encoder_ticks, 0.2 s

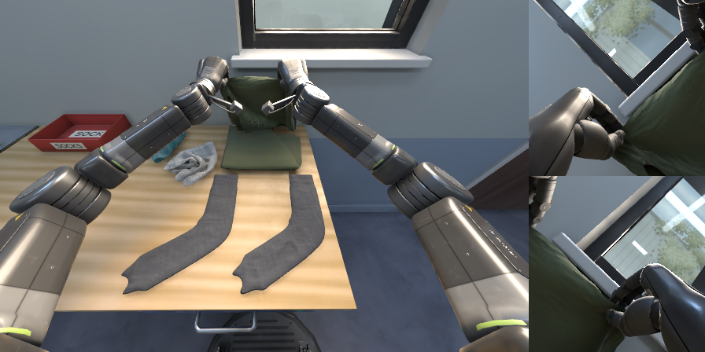R joints 84 21 -63 75 -8 -38 61, 789 -67 1039, 85 6 -52, 50 23 84, 2, tips 16 41 124, 21 58 126, 4 57 126, -13 51 121, -27 53 109. L joints 85 28 -65 78 -4 -36 62, 787 122 1040, 85 -5 -53, -51 22 -83, 0, tips 15 -46 122, 17 -59 127, 4 -56 124, -12 -51 122, -28 -53 109. Torso joints 185. Base. Head -1 39. Camera 161 -1 1265, 66 -1 -75, -1 -100 0
3004,2283,1326,2897,1961,1615,2746,2,16,41,124,21,58,126,4,57,126,-13,51,121,-27,53,109,3016,2372,1303,2937,2002,1640,2759,0,15,-46,122,17,-59,127,4,-56,124,-12,-51,122,-28,-53,109,185,0,0,2048,2042,2493

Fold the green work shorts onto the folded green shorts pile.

2996,2311,1310,2961,1973,1573,2754,0,16,51,120,21,50,123,4,52,124,-13,51,121,-27,53,109,3004,2398,1292,2995,1997,1605,2775,0,18,-69,110,19,-38,118,5,-51,122,-12,-51,122,-28,-54,109,186,0,0,2048,2042,2492
